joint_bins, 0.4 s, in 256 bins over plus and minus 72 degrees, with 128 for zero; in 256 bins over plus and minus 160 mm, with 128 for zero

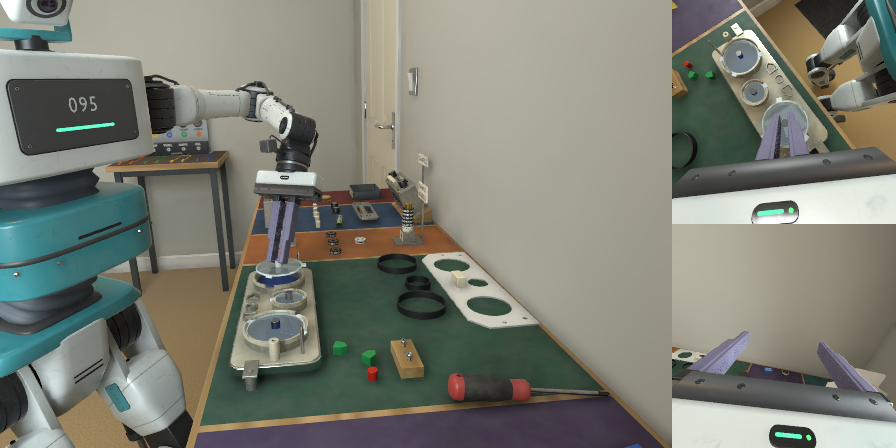R joints 41 53 26 139 -103 83 17, 427 -273 496, 91 41 -7, 42 -90 11, 128. L joints 86 83 -98 129 103 -62 130, 325 221 79, 1 -47 -88, -100 0 -1, 13. Torso joints 337. Base. Camera 737 -504 395, -35 89 -29, 93 36 -3

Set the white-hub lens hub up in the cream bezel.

128 128 128 128 128 128 128 255 124 126 126 127 125 132 128 17 128 128 128 128
